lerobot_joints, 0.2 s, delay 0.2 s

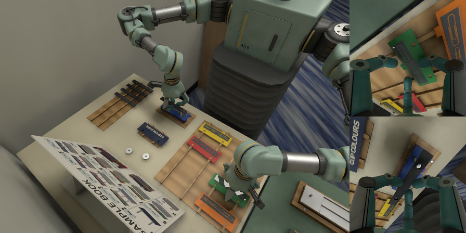R joints 82 45 -95 126 -128 102 48, 369 -180 66, -8 1 -100, -100 -4 8, 20, tips 0 -20 133, 14 10 131, -14 10 131. L joints 76 39 -91 96 -130 100 29, 490 203 17, -7 0 -100, 100 4 -7, 44, tips 0 30 133, 26 -15 133, -26 -15 133. Torso joints 355. Base. Camera 820 204 708, -49 -41 -77, -65 76 1
{"right_j1.pos": 82.4, "right_j2.pos": 44.7, "right_j3.pos": -95.5, "right_j4.pos": 126.4, "right_j5.pos": -128.0, "right_j6.pos": 102.1, "right_j7.pos": 48.1, "right_grip.pos": 14, "right_thumb_x.pos": 0.0, "right_thumb_y.pos": -19.7, "right_thumb_z.pos": 132.5, "right_index_x.pos": 13.9, "right_index_y.pos": 10.3, "right_index_z.pos": 131.1, "right_middle_x.pos": -13.7, "right_middle_y.pos": 10.1, "right_middle_z.pos": 131.5, "left_j1.pos": 76.1, "left_j2.pos": 38.8, "left_j3.pos": -91.0, "left_j4.pos": 96.4, "left_j5.pos": -129.5, "left_j6.pos": 100.4, "left_j7.pos": 29.5, "left_grip.pos": 31, "left_thumb_x.pos": 0.0, "left_thumb_y.pos": 29.8, "left_thumb_z.pos": 132.9, "left_index_x.pos": 26.1, "left_index_y.pos": -15.1, "left_index_z.pos": 132.9, "left_middle_x.pos": -25.9, "left_middle_y.pos": -14.9, "left_middle_z.pos": 132.6, "t1.pos": 355.3, "forward.pos": 0.0, "left.pos": 0.0, "turn_left.pos": 0.0}

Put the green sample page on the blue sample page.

{"right_j1.pos": 81.4, "right_j2.pos": 44.7, "right_j3.pos": -95.9, "right_j4.pos": 126.2, "right_j5.pos": -129.0, "right_j6.pos": 101.3, "right_j7.pos": 48.3, "right_grip.pos": 4, "right_thumb_x.pos": 0.0, "right_thumb_y.pos": -14.9, "right_thumb_z.pos": 130.2, "right_index_x.pos": 11.3, "right_index_y.pos": 7.1, "right_index_z.pos": 129.7, "right_middle_x.pos": -10.8, "right_middle_y.pos": 6.6, "right_middle_z.pos": 129.7, "left_j1.pos": 75.3, "left_j2.pos": 38.6, "left_j3.pos": -91.0, "left_j4.pos": 95.9, "left_j5.pos": -129.9, "left_j6.pos": 99.6, "left_j7.pos": 29.7, "left_grip.pos": 14, "left_thumb_x.pos": 0.0, "left_thumb_y.pos": 24.9, "left_thumb_z.pos": 132.5, "left_index_x.pos": 16.3, "left_index_y.pos": -10.0, "left_index_z.pos": 132.7, "left_middle_x.pos": -10.7, "left_middle_y.pos": -6.5, "left_middle_z.pos": 132.5, "t1.pos": 355.3, "forward.pos": 0.0, "left.pos": -0.1, "turn_left.pos": 0.0}
